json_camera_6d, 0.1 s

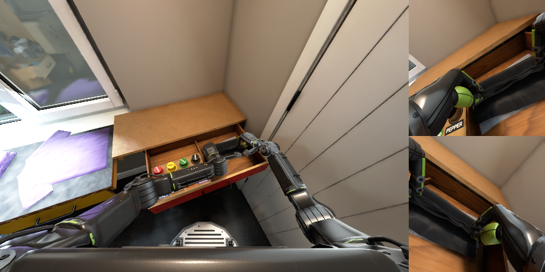R 208 54 817, -18 43 89, -34 -87 35, 0, tips 14 38 125, 25 48 125, 7 50 127, -10 43 56, -22 41 51. L 43 98 777, 3 36 93, 34 87 -35, 0, tips 16 -41 125, 26 -49 125, 6 -48 126, -10 -43 56, -22 -41 51. Base. Head 0 50. Camera 717, 0 -64 -77
{"right": {"position": [0.208, 0.054, 0.817], "rotation": [-0.924, 0.236, -0.302, -0.338, -0.873, 0.351], "gripper": 0.000, "thumb": [0.014, 0.038, 0.125], "index": [0.025, 0.048, 0.125], "middle": [0.007, 0.050, 0.127], "ring": [-0.010, 0.043, 0.056], "little": [-0.022, 0.041, 0.051]}, "left": {"position": [0.043, 0.098, 0.777], "rotation": [0.939, -0.329, 0.099, 0.342, 0.873, -0.349], "gripper": 0.000, "thumb": [0.016, -0.041, 0.125], "index": [0.026, -0.049, 0.125], "middle": [0.006, -0.048, 0.126], "ring": [-0.010, -0.043, 0.056], "little": [-0.022, -0.041, 0.051]}, "base": [0.000, 0.000, 0.000], "head": [0.001, 0.873]}

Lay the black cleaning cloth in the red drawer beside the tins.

{"right": {"position": [0.212, 0.064, 0.819], "rotation": [-0.924, 0.240, -0.297, -0.340, -0.871, 0.354], "gripper": 0.000, "thumb": [0.017, 0.063, 0.116], "index": [0.021, 0.038, 0.120], "middle": [0.004, 0.036, 0.119], "ring": [-0.010, 0.043, 0.056], "little": [-0.021, 0.041, 0.052]}, "left": {"position": [0.043, 0.107, 0.782], "rotation": [0.939, -0.327, 0.103, 0.342, 0.869, -0.357], "gripper": 0.000, "thumb": [0.018, -0.064, 0.116], "index": [0.021, -0.038, 0.120], "middle": [0.005, -0.038, 0.120], "ring": [-0.011, -0.042, 0.056], "little": [-0.021, -0.041, 0.052]}, "base": [0.000, 0.000, 0.000], "head": [0.004, 0.872]}
